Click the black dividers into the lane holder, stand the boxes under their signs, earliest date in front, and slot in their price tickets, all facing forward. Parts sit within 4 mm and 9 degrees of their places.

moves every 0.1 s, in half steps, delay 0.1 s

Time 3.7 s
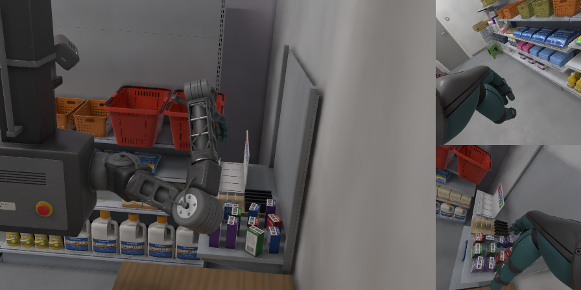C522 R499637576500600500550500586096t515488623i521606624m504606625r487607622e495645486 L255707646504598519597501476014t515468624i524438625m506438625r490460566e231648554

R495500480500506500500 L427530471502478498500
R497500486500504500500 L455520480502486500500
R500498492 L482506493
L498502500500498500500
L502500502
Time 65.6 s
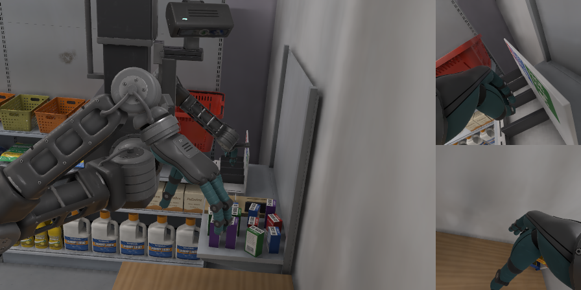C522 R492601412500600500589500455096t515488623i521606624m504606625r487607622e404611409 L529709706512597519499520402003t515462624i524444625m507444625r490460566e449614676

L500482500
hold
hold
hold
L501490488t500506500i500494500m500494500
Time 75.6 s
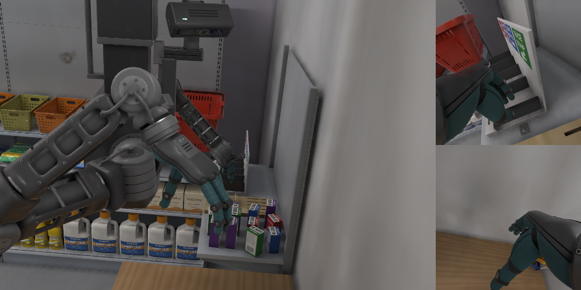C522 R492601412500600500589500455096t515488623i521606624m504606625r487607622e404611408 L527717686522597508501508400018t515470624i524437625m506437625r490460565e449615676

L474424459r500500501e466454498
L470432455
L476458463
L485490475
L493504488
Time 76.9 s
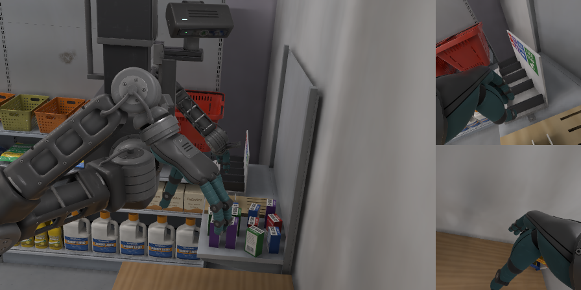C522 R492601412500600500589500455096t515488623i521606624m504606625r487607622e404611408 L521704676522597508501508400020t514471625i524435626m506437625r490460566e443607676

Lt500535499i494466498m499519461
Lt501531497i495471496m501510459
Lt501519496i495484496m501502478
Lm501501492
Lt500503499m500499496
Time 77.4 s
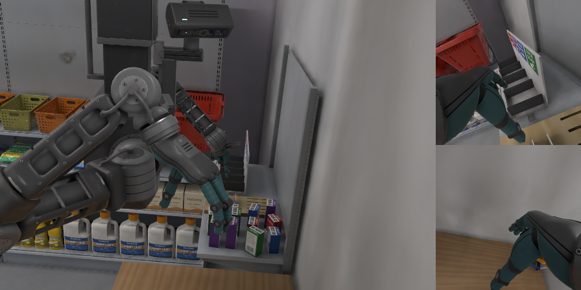C522 R492601412500600500589500455096t515488623i521606624m504606625r487607622e404611408 L521704676522597508501508400070t515510623i517394624m506457578r490460566e443607676

Lm500499496
hold
Le506494500
Le512486499
hold
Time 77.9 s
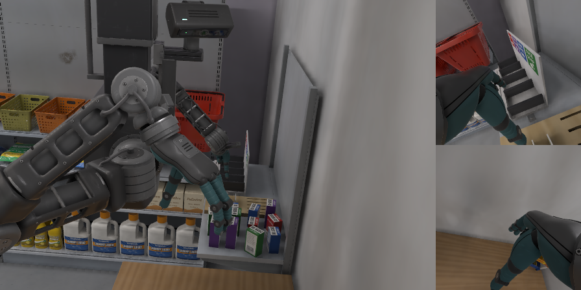C522 R492601412500600500589500455096t515488623i521606624m504606625r487607622e404611408 L521704676522597508501508400072t515512623i516394624m506456574r490460566e443606676

Le512484499
L500500500e514480499
Le518482497
Le516482497
Le516482497
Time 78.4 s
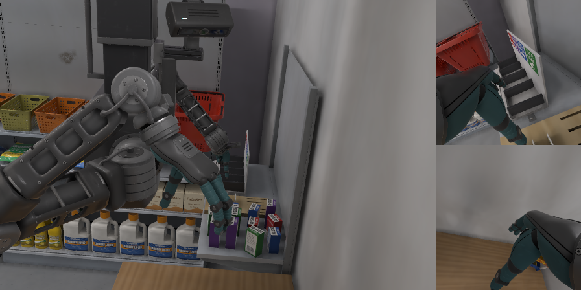C522 R492601412500600500589500455096t515488623i521606624m504606625r487607622e404611408 L521704676522597508501508400072t515512623i516394624m506456574r490460566e447602675

Le518480497
L498500502e522480495
Le522476495
Le526474493
L502498500t500492501i500504501e526474493
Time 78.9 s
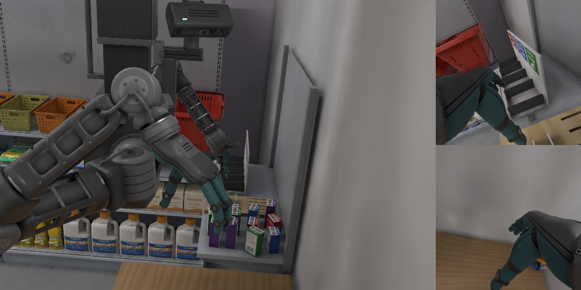C522 R492601412500600500589500455096t515488623i521606624m504606625r487607622e404611408 L521704676522597508501508400072t515512623i516394624m506456574r490460566e453595674

L508492490t500483502i500512502e520484495
L515482475i500513501e508498500
L530486451500498498500t499488500i499513500e496544510
L545494430500496494500t499499500i499507500e493598516
Re502500498 L547502422498492492500t500490500i500510501m500500499r500500499e481640517
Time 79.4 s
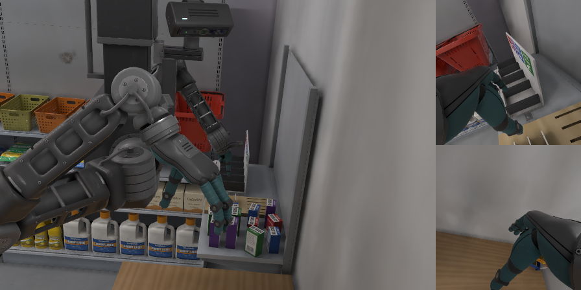C522 R492601412500600500589500455096t515488623i521606624m504606625r487607622e404611409 L524701672522597508501508400047t515495625i515409625m506456574r490460566e455596674

L541504428498492490500t500496500i500504500m500500501r500500501
L539506434497490488500t501488499i501511499m500500499r500500499
L545508428499488484500t500502500i500500499m500500501r500500501
L550508416499486482500t500503500
L554510407499486480500
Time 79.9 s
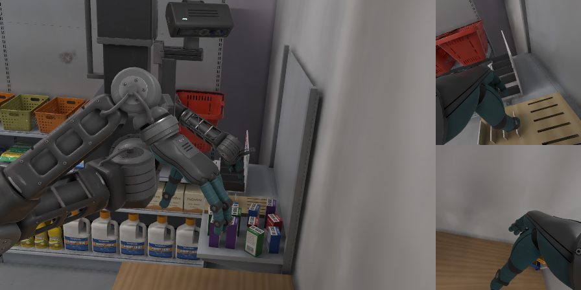C522 R492601412500600500589500455096t515488623i521606624m504606625r487607622e404611408 L537702651532594509511505401034t515487625i515420625m506456574r490460566e452647669

L556510407499486478500
L556510405501484478500
L556508407501484480500e568580421
L552508416501488482500e552576414
L545508428501490484500e523584395
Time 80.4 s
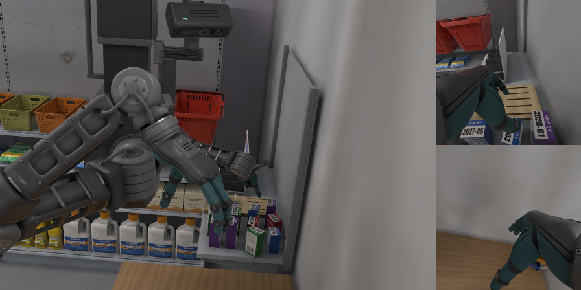C522 R492601412500600500589500455096t515488623i521606624m504606625r487607622e404611408 L551704630545588514524503403039t515490625i515417625m506456575r490460566e464669653

L537512430501490486500e513582383
L541514424501488486500e523562387
L545516426501490488500e529546397
L537520442502494492500e518532415
L520524465e503522442
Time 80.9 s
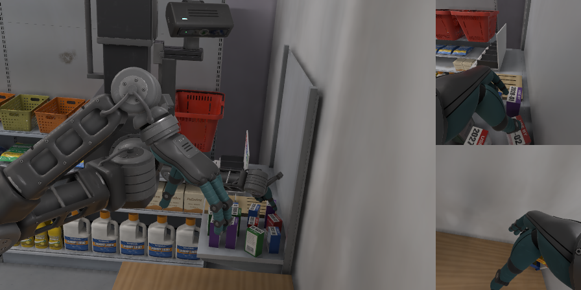C522 R492601412500600500589500455096t515488623i521606624m504606625r487607622e404611408 L564707610555581520534500406039t515491625i515417625m506456575r490460566e472688622

L507516486e495510472
hold
hold
hold
L500516502e487508489
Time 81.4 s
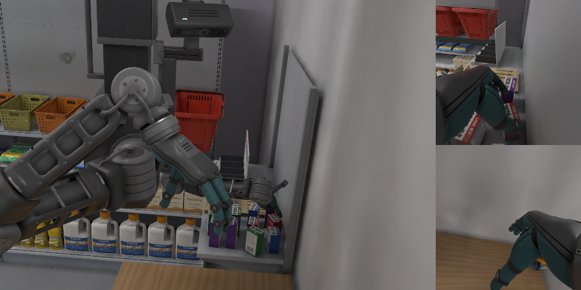C522 R492601412500600500589500455096t515488623i521606624m504606625r487607622e404611408 L566710607555581520535500406039t515491625i515417625m506456575r490460566e472689618

L502532502e479514475
L500540500e474516467
L500538500e475512469
L500536500e481508479
L500532500
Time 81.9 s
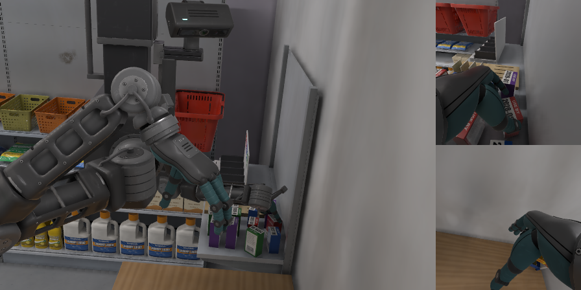C522 R492601412500600500589500455096t515488623i521606624m504606625r487607622e404611408 L566717607555581520534500406039t515491625i515417625m506456575r490460566e468691612

L500520500
hold
hold
hold
Lt500496500i500506501
hold
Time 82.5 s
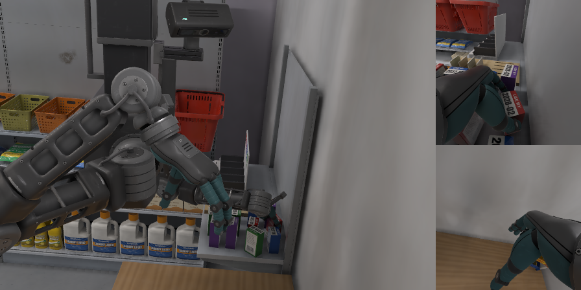C522 R492601412500600500589500455096t515488623i521606624m504606625r487607622e404611408 L566721607555581520535500406039t515490625i515417625m506456575r490460566e466692611

Lt500495500i500505500
Lt500500499i500501500
Lt500496499i500505499m500500499r500500499
Lt501491499i501510499m500500497r500500497
Lt501489499i501512498
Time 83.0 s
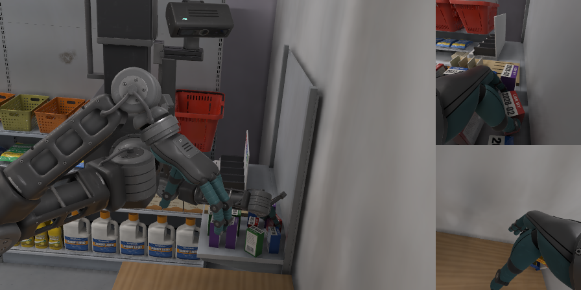C522 R492601412500600500589500455096t515488623i521606624m504606625r487607622e404611408 L566721607555581520535500406034t515488624i515422625m506456574r490460566e466692611

Lm500500497r500500497
L500488500t501487499i501512498m500500497r500500497
L500468500m500500497r500500497
L496442500m500500497r500500497e500500498
L488422501m500500497r500499497e495504486
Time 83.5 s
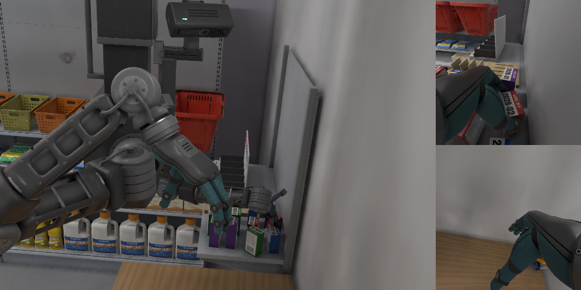C522 R492601412500600500589500455096t515488623i521606624m504606625r487607622e404611408 L566717607555581520534500406032t515487624i515424625m506456569r490460561e467692611

L478408501e496504490
L472400505m500500497r500499498
L471402515e498502496
L469416521m500500497r500499498e487506477
L469440525500500500500e479508477
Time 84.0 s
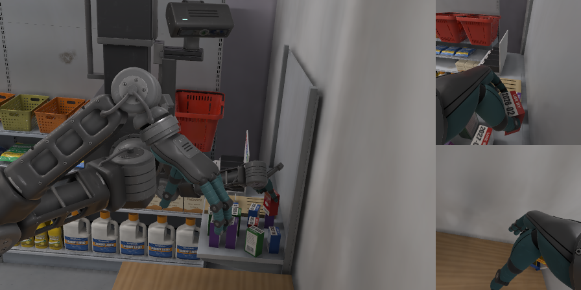C522 R492601412500600500589500455096t515488623i521606624m504606625r487607622e404611408 L559691610555581520534500406032t515487624i515424625m506456564r490458557e466693608

L471460533500502500500e478504497
L472476551502504500500m500499499r500499499
L471490567502504500500
L468504584500506500500e437504519
L464514598500508500500e423502518
